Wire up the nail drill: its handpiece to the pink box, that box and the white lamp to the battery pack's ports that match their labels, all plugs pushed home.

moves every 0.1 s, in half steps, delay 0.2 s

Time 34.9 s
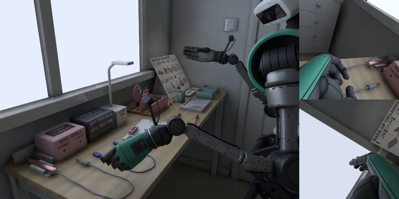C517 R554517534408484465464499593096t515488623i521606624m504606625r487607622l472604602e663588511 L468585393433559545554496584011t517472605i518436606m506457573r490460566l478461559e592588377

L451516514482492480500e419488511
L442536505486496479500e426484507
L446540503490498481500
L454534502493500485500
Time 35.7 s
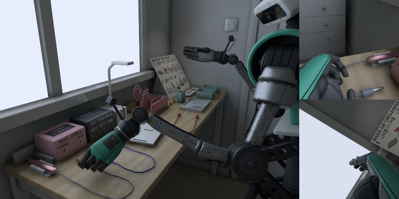C517 R554517534408484465464499593096t515488623i521606624m504606625r487607622l472604602e663588511 L451593396446579529546500589016t517475606i517432607m506457574r490460566l478461560e568584383

hold
hold
L493506513500502496500
L484512526497502492500
L479518536495502488500
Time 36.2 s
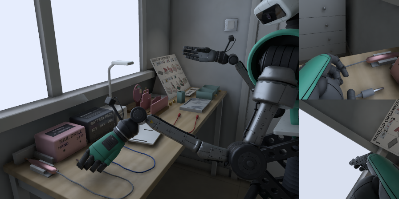C517 R554517534408484465464499593096t515488623i521606624m504606625r487607622l472604602e663588511 L451594396446579529547500588016t517475606i517432607m506457574r490460566l478461560e568584383

L477520538493502489500
L483520530495502492500
L488518517498502496500
L493520509
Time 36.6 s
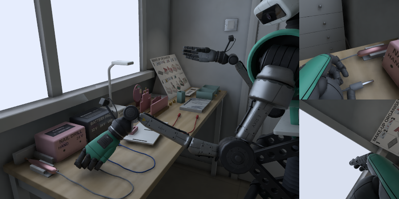C517 R554517535408484465464499593096t515488623i521606624m504606625r487607622l472604602e663588511 L447598403452584526548500588016t517475606i517432607m506457574r490460566l478461560e561582388

L496518504
L498512502
hold
L500500500
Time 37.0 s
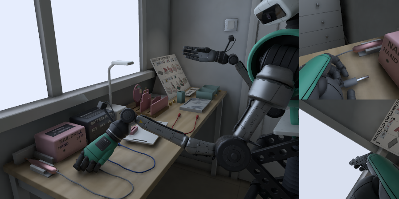C517 R554517534408484465464499593096t515488623i521606624m504606625r487607622l472604602e663588511 L446601405453584526549500587016t517475606i517432607m506457574r490460566l478461560e561582389

Lt500498500i500502500
Lt501495500i501505500
hold
Li501505500
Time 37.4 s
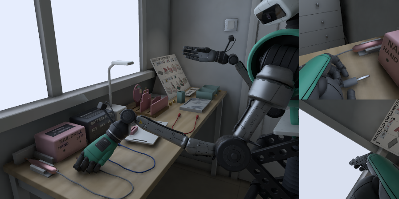C517 R554517534408484465464499593096t515488623i521606624m504606625r487607622l472604602e663588511 L446601405453584526549500587013t517473606i517434608m506457574r490460566l478461560e561582389

Lt500498500i500505500
Li500505500
Lt500498500i500505500
Lt500497500i500505500
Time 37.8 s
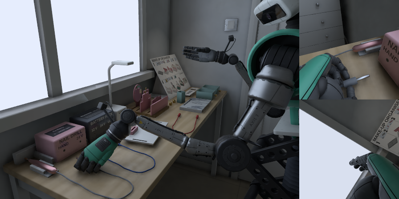C517 R554517534408484465464499593096t515488623i521606624m504606625r487607622l472604602e663588511 L446601405453584526549500587006t517469606i518440608m506457574r490460566l478461560e561582389

Li500499500
Lt501497499i501503498m500500499r500500499
Lt501494497i502507496m500500497r500500497l501500497
Lt501492496i502510495
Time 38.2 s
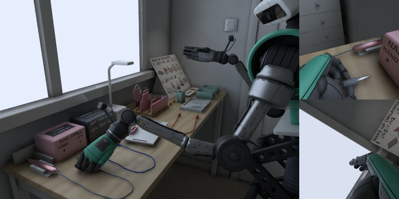C517 R554517534408484465464499593096t515488623i521606624m504606625r487607622l472604602e663588511 L446601405453584526549500587004t518468606i518441608m506457574r490460566l478461560e561582389

Li501508496m500500497r500500497
Li501508496m500500497r500500497l501500497
Lm500500497
Lm500500497r500500497
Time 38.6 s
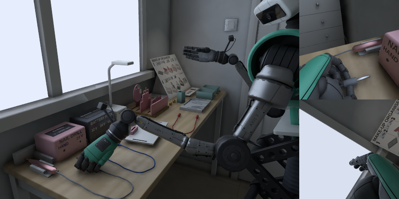C517 R554517534408484465464499593096t515488623i521606624m504606625r487607622l472604602e663588511 L446601405453584526549500587002t518467606i519442607m506456570r490460563l479461556e561582389

Lm500500497r500500497l500500498
hold
L500490500t501487493i502514492m500500497r500499498l500499498
L500472500t502479487i504521486m500499498
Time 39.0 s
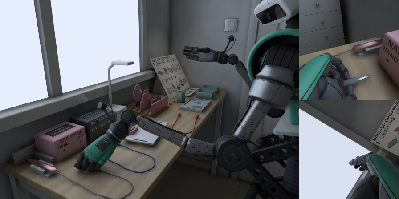C517 R554517534408484465464499593096t515488623i521606624m504606625r487607622l472604602e663588511 L446601405453584526549500587002t518466606i519442608m506456567r490460559l479461553e561582389

L492454499500498500500t503476485i505523483m500499498r500499499
L482448498500494502500t503476484m500499498r500499498l500499499e470482505
L474464498500492500500e467482509
L476496500500492498500l500499499e475486510
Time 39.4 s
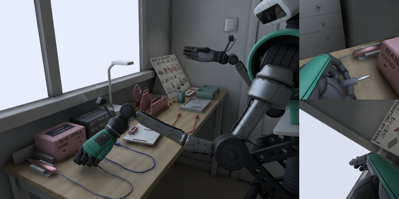C517 R554517534408484465464499593096t515488623i521606624m504606625r487607622l472604602e663588511 L444594404452584526547500588001t517466606i519443607m506455564r490459558l479460552e558580390

L484514501r499499499l500499499
L494512503
hold
hold
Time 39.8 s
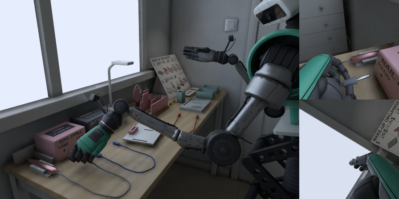C517 R554517534408484465464499593096t515488623i521606624m504606625r487607622l472604602e663588511 L441595404452585524544500590001t517465606i518443607m506455563r490458556l478458551e554578391

L500498500
L498498500500500498500
L494498505498500496500
L491498509495500492500
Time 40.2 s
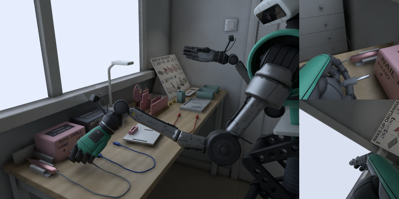C517 R554517534408484465464499593096t515488623i521606624m504606625r487607622l472604602e663588511 L441595405453585524544499590001t517465606i518443607m506455563r490458556l478458551e554578391

L485498511493500489500
L483496512493500489500
L485496511493500491500
L491496507495500492500
